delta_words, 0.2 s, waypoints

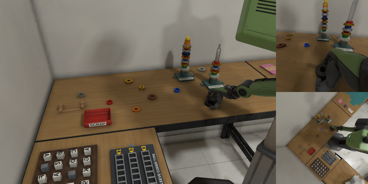R 360 700 911, -52 86 -2, -4 0 100, 34, tips 16 13 113, 15 79 114, 7 44 73, -10 41 65. Base. Camera 704, -1 56 83, 100 2 0

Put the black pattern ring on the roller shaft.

R down 2 away 1 tipaway 0 close 20t499511499i501490497m500500497r500500497 B500500500
